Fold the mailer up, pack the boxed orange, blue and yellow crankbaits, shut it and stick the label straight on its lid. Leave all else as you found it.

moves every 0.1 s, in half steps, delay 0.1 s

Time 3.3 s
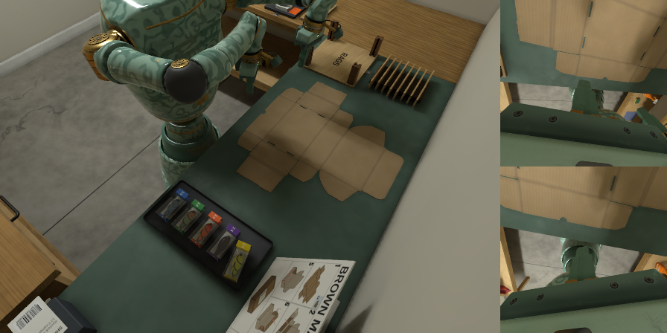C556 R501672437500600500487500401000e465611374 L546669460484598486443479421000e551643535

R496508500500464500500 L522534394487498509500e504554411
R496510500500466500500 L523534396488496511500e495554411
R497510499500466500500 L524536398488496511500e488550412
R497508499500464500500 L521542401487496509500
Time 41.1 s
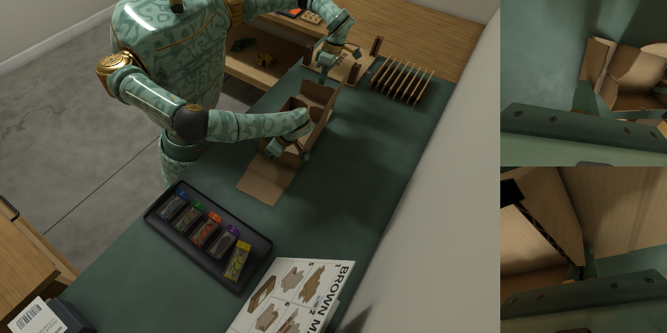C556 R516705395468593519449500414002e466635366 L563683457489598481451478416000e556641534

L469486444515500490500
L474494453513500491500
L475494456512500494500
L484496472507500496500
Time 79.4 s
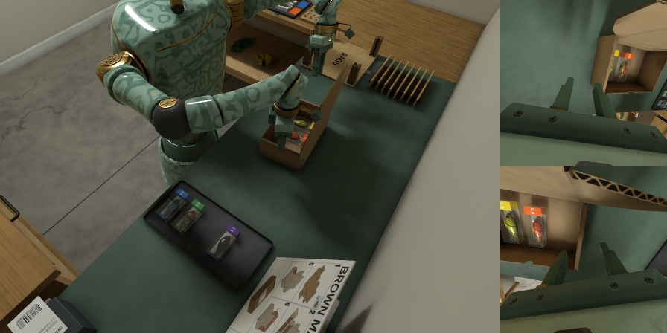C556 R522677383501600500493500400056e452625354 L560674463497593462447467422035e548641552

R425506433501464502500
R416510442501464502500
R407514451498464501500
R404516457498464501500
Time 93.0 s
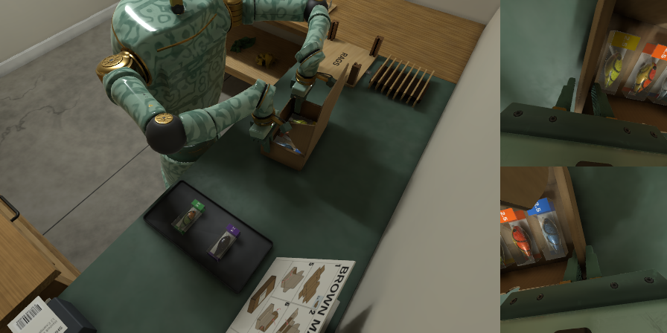C556 R517696395515598491450500413009e453630354 L546698444500600500450500413030e559644516

L504416503486498498500
R498502501 L522410513481498503500
R497504504 L547428521480500508500
L573456528478500514500
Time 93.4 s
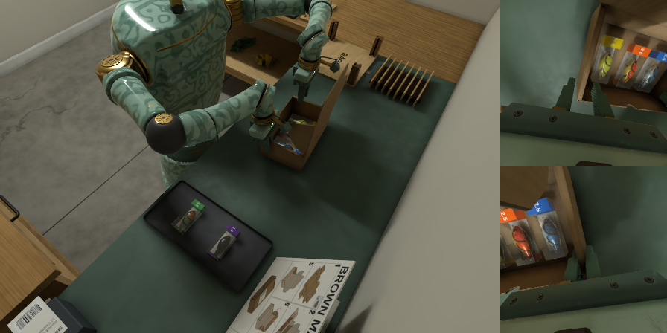C556 R517696395516598491450500413009e453630354 L550682446499599489451490414030e558637525

L589476533477500516500
L593482538476500519500
L594484535477500516500
L596486521479500515500
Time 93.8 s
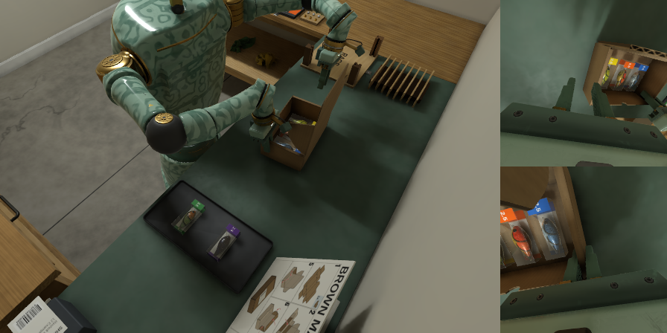C556 R517696395515598491450500413009e453630354 L569676453486595472454469417030e555641536

L593488497483500511500
L568492461491500505500
L533498436
L487500444497500495500
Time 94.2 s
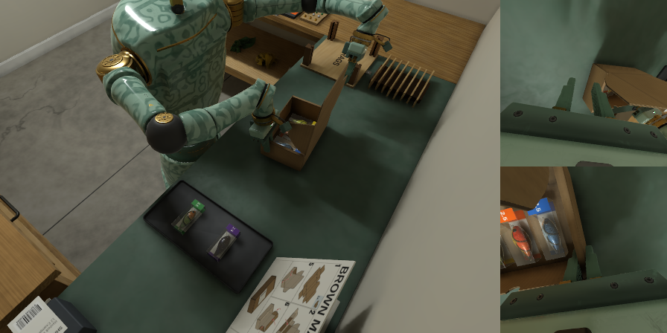C556 R516696395515598491450500413009e454630354 L586675450478590463456457421030e558642526

L449500470493500490500
L432502499488500481500
L430504513486500473500
L436504506487498471500
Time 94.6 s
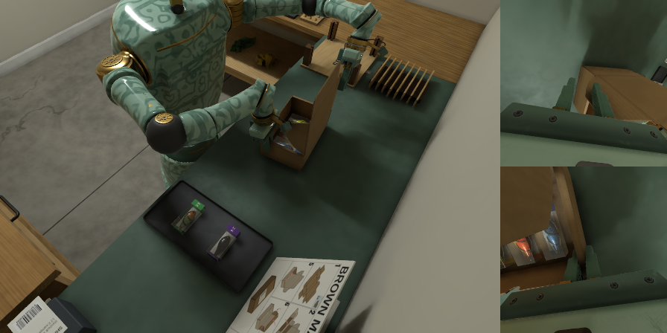C556 R516696395515598491451500413009e453630354 L576675445488590457452457424029e555644536

L444502492488498468500
L454500481492498466500
L462496474496496466500
L468490460503494467500
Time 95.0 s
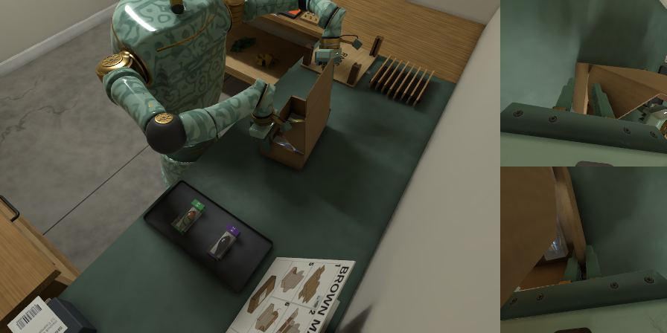C556 R516696395516598491451500413009e453630354 L565675443512586451443465425029e554645540

L477486447509490469500
L493484429513490478500
L507486422513492486500
L522494428510494493500
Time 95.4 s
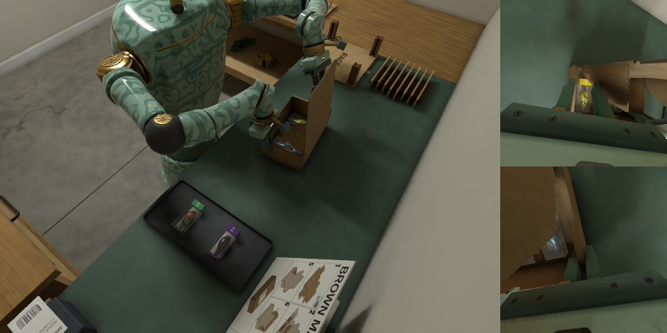C556 R516696395515598491450500414009e453630354 L562672431532585458443482420029e558641521

L530500444507496496500
L522502468
hold
hold
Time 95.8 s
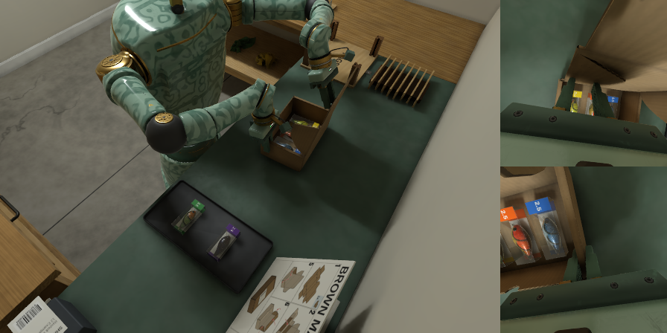C556 R516696395515598491449500414009e454630354 L567672421535586463445487418030e559640512

L496498505
L464492521
L431486540
L413482549e498478523
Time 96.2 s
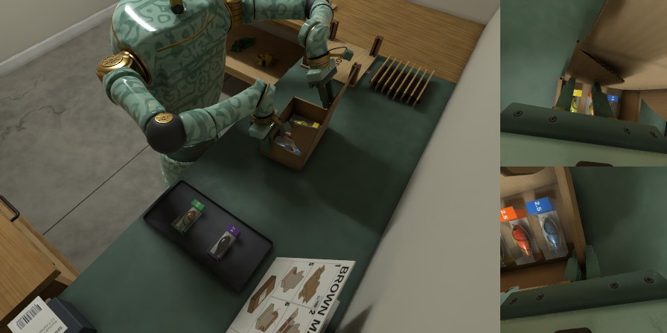C556 R516696395515598491449500414009e454630354 L562671424535586462445486418030e559638515

L416484547
L448492531
L482498514
hold
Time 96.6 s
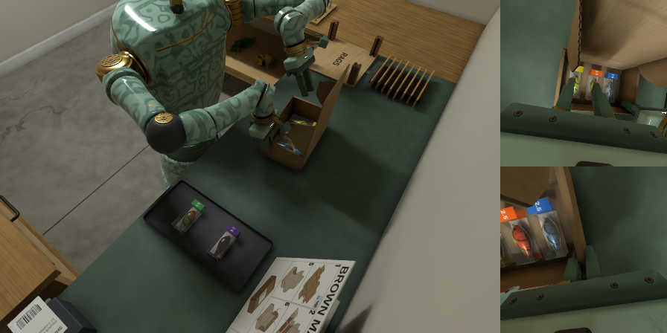C556 R516696395515598491450500413009e454630354 L548668432536585462445486418030e559635518

hold
hold
hold
hold
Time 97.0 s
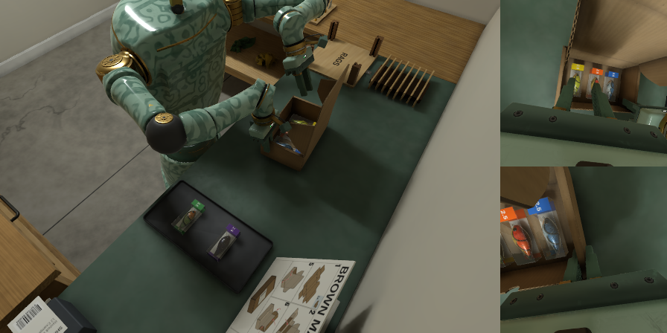C556 R516696395515598491450500413009e454630354 L548668432535586462445486418030e559635518

R498504501500500500531 L497480499503514496515
R500500500499500498500 L499460498506528495500
R512472496493500486500 L500454500508534494500
R522440491486500473500 L500454500505536493500
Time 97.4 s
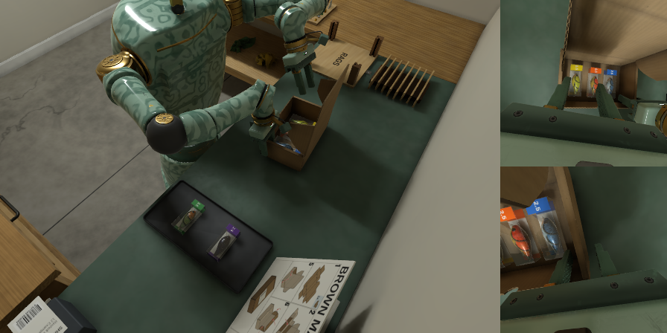C556 R517696395517598490450500413040e453629354 L548663432532586460434490425045e558633519

R529430487481498467500 L500454500505536493500
R533434485480498465500 L500454500506534495500
R540444482481498467500 L499454498508534494500
R547450478483496466500 L499454498507534492500
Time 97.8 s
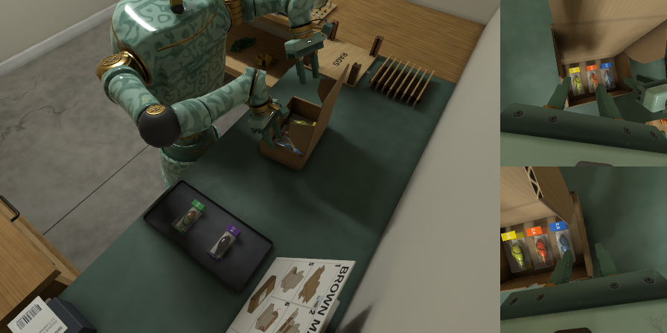C556 R524682392540589478451500413040e451622354 L548653432525587457417497445045e558630519

R552458474483494466500 L500456500505534493500
R550464475484494468500 L502456499505534493500
R532480484489496479500 L503456496507534492500
L502458495508534494500
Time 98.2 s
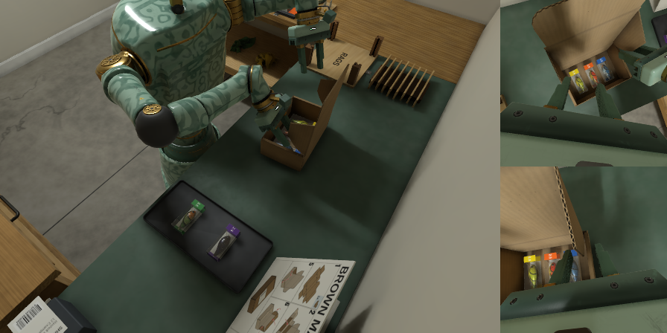C556 R534674387560574469454500411040e450624353 L549644432519588456405504468045e558627518

R500498500 L505462493506534495500
L511464490505534493500
L515466486505534493500e500496469
L515468481507534492500
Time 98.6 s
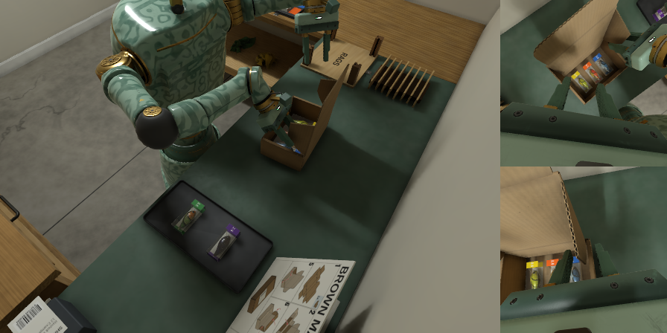C556 R535673386561573469454500411040e450624353 L551636430511589456401510494045e557625513

L518472477507532492500
L523474475505532493500
L526476471505534493500
L528478468505534493500
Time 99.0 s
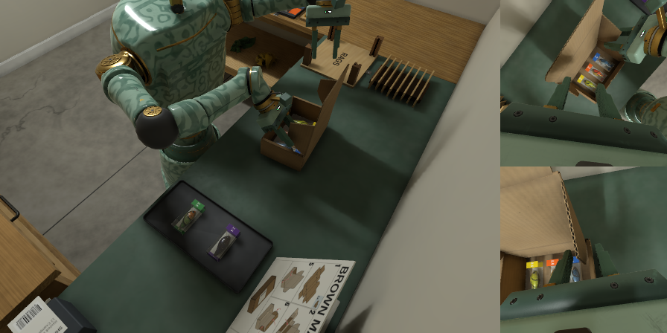C556 R535673386561573469454500411040e450624353 L555630424505591459403514520045e556622504

L530480467505534493500
L527482470505532493500
L518488482504518494500
L504496494501506497500
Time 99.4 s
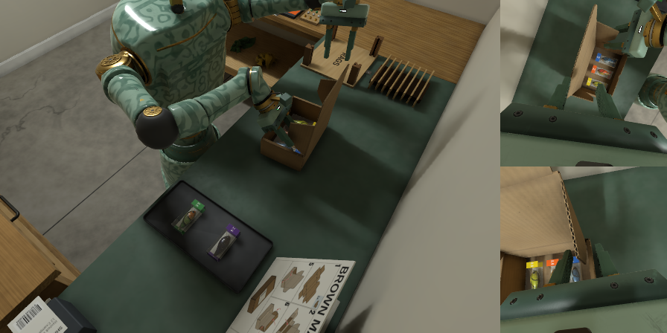C556 R535673386561573469454500411040e450624353 L561626418499593463411516543045e554620494

hold
hold
R498500501500500500460
hold
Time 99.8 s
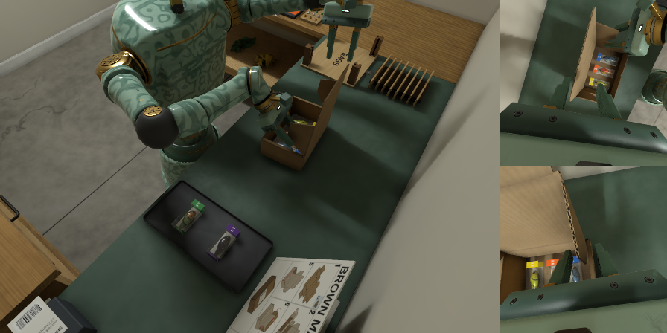C556 R535673386561573469454501411040e450624353 L561626418499593463412517544045e554620494

hold
hold
R498500501497500499500
R495508503491500487500
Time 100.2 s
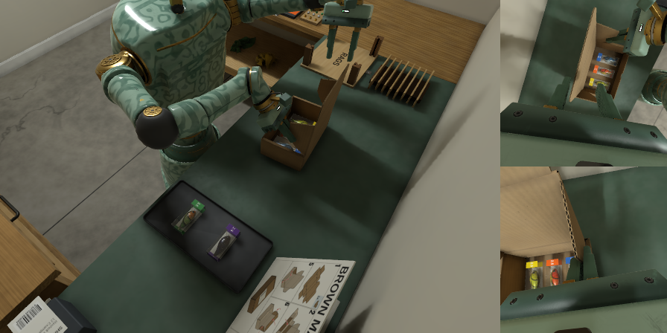C556 R535674386561573469454500411002e450624353 L561626417499593463412517544045e554620494

R489514505485498474500
R486520507483498471500
R486522507483500471500 L496504502502500499500
R488524506483500471500 L482538509512500494500
